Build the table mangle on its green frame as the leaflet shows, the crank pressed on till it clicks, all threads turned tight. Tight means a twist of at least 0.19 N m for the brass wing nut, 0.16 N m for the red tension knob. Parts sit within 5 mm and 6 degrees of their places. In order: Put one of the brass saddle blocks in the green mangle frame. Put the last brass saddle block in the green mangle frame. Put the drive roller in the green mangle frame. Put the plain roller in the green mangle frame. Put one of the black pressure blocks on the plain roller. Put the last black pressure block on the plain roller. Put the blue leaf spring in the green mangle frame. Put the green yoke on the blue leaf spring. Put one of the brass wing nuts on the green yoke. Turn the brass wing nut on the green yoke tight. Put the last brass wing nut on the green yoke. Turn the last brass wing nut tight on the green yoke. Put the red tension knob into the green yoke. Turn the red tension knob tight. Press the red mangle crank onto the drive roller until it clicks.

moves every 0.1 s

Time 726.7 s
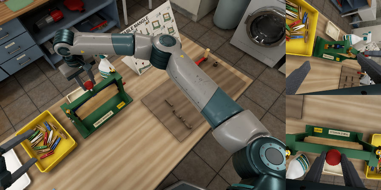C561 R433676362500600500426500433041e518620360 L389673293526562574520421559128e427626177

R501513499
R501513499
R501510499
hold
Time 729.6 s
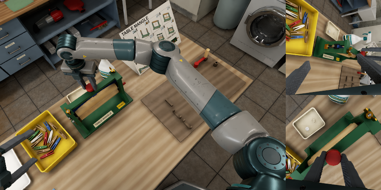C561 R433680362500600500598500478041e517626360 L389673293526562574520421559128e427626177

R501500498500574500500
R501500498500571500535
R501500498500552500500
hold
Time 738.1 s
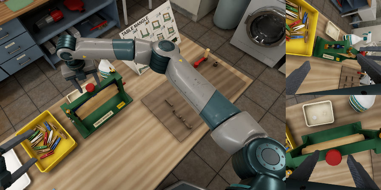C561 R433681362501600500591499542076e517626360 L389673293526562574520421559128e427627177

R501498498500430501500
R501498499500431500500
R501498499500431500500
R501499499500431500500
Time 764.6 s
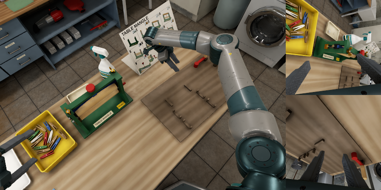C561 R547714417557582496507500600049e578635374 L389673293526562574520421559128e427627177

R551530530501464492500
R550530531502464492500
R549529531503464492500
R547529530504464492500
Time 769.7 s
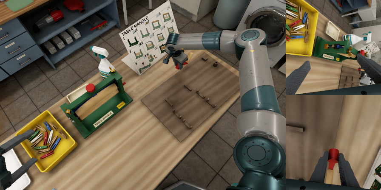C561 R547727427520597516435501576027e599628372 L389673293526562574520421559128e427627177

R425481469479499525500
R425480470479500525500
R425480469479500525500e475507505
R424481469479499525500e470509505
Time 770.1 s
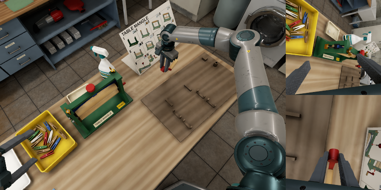C561 R522722418492599493435501576027e594629373 L389673293525562574520421559128e427627177

R424484469479499525500
R424488469479499524500
R424493469479500524500
R425497469479500524500
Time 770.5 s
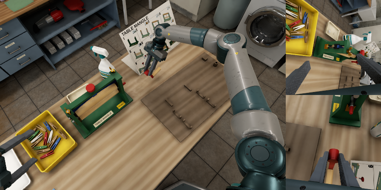C561 R497719409466589469434501575027e583634374 L389673293525562574520421559128e427627177

R428500470480500523500
R434500471482500521500
R448500474487500515500
R463499477493500509500
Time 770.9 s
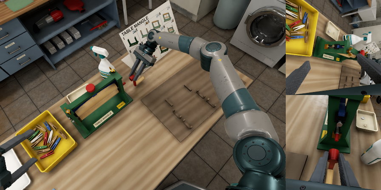C561 R476719400449572454433500574027e569644373 L388673293526562574520421559128e427627177

R479498484
hold
hold
hold
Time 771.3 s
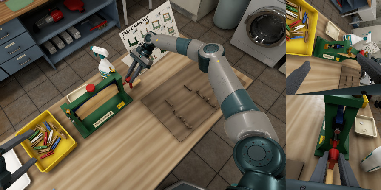C561 R472719398447571453433500574027e567645373 L389673293525562574520421559128e427627177

hold
R499499497
R498500495500500499500
R497500493
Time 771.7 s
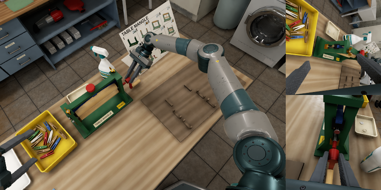C561 R472720397448571453433500575027e567645372 L389673293526562574520421559128e427627177

R496500493
R496499493
R496498493
R495498493
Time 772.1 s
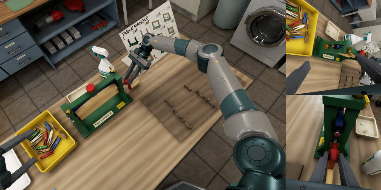C561 R470720395448571453433501574027e566646372 L389673293526562574520421559128e427627177

R494498493
R495498493
hold
hold
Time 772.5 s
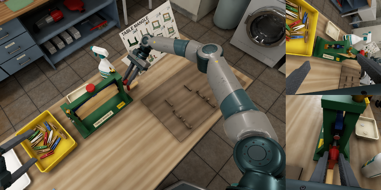C561 R468720394448571453433501575027e566646372 L389673293526562574520421559128e427627177

hold
hold
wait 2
R497498495
R494498492
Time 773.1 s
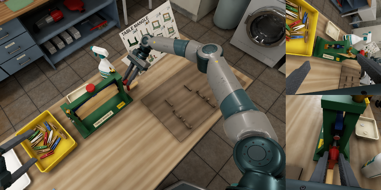C561 R468720394448571453433501575027e566646372 L389673293526562574520421559128e427627177

R492498490
R492498490
R493498491
R493498491
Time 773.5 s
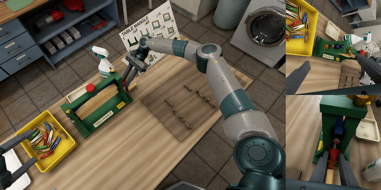C561 R466720392448572453433501574027e565646372 L389673293526562574520421559128e427627177

R491498490
R490498489
R490498489
R491498490
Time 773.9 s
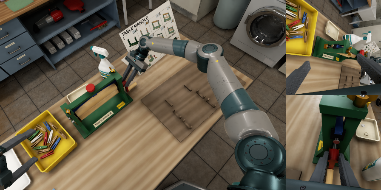C561 R466720392449572454433501575027e565645372 L389673294526562574520421559128e427627178

R495498493
R498498496
R501498498
R502498500
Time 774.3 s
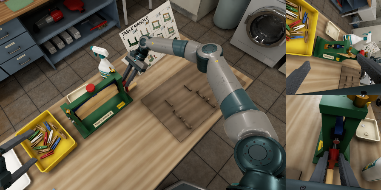C561 R466720392449572453433501574027e565645372 L389673293525562574520421559128e427627177

R503498501
R503498501
R503498501
hold
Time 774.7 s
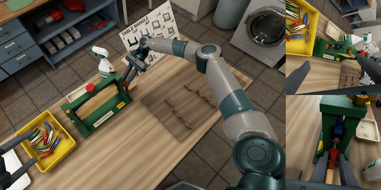C561 R466720392448571453433501574027e565646372 L388673292525562574520421559128e427627177

hold
hold
hold
hold
R498498496
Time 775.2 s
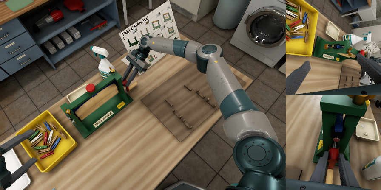C561 R467720393448571453433501574027e566646372 L389673293526562574520421559128e427627177

R496498494
R494498492e490499500
R494498492
R493498491
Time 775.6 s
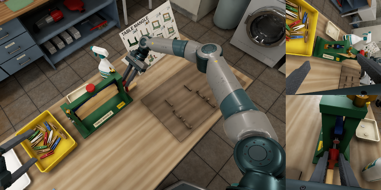C561 R466720392448572453433501574027e565645372 L389673293526562574520421559128e427627177

R491498490
R490498488
R488498487
hold
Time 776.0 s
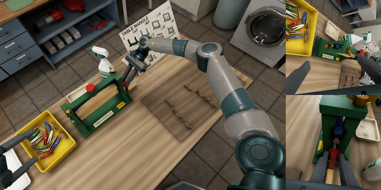C561 R466720392449572454434501575027e565644373 L389673294526562574520421559128e427627178

hold
R494499491
R498499495
R501499498
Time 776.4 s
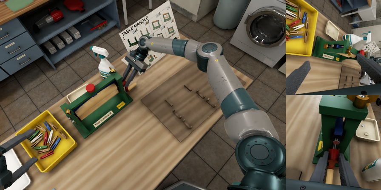C561 R466720391449572454433501575027e565644373 L389673293526562574520421559128e427627177

R502499500
R503499501
R504499502
hold
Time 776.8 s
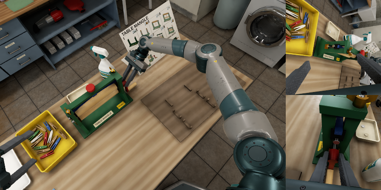C561 R466720391448571453433501574027e565645372 L388673292525562574520421559128e427627177

hold
hold
hold
R504499502
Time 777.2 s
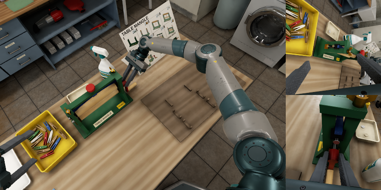C561 R466720392448571452433501574027e565645372 L388673293525562574520421559128e427627177

hold
R504499502501500500500
R504499501501500500517
hold
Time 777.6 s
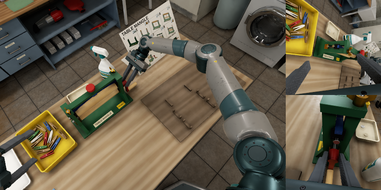C561 R467720392448571453433500574044e565645372 L389673293526562574520421559128e427627177

hold
hold
R500498498
R505492502
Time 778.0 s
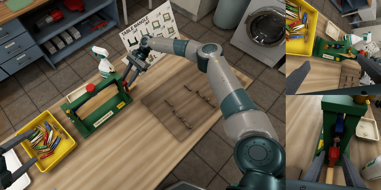C561 R467720393448571453433500574044e566645373 L389673293526562574520421559128e427627177

R511484508
R519473515
R523466519
R527459523
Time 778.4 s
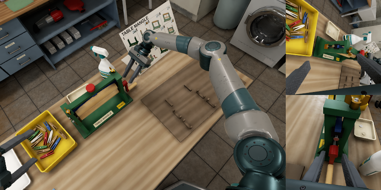C561 R472713397448571453433500574044e569642373 L389673293526562574520421559128e427627177

R528455524
R526458521
R521465516
R514478509
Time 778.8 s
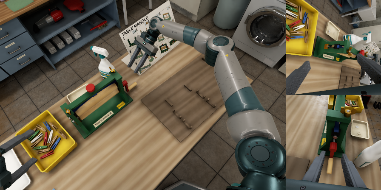C561 R480700404448571453433500574044e573637374 L389673293526562574520421559128e427627177

R508488504
R503495500
hold
hold
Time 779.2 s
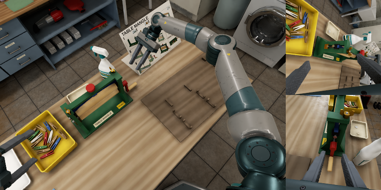C561 R482698406448571453433500574044e574636374 L389673293526562574520421559128e427627177

hold
hold
hold
hold
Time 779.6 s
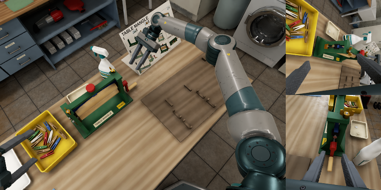C561 R482698406448571453433500574044e574636374 L389673293526562574520421559128e427627177

hold
hold
hold
hold
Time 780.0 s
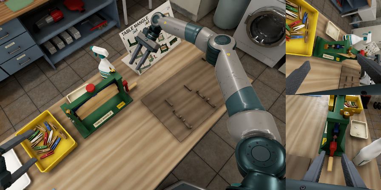C561 R482698406448571453433500574044e574636374 L389673293526562574520421559128e427627177

done
